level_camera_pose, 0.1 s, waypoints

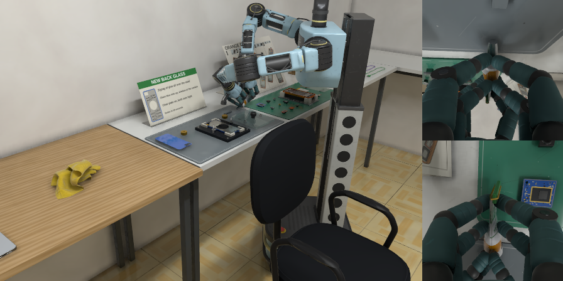R 190 643 1879, 11 94 33, 77 13 -62, 0, tips 19 -5 129, 19 8 129, -19 12 129, -19 -12 130. L 142 647 1828, 42 74 52, -77 0 63, 0, tips 17 6 129, 19 -8 131, -19 -7 131, -19 5 131. Base. Camera 685, 0 43 90, 100 0 0
R548661720511594533577513438000t500500500i500500500m500500500r500500500 L536662707542574552423500563000t500500500i500500500m500500500r500500500 B500500500

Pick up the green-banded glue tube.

R547661720498590544578529444000t500515492i500476485m500476487r500527484 L536664707543574551423500564000t502496499i500509496m500508497r500492497 B501500500
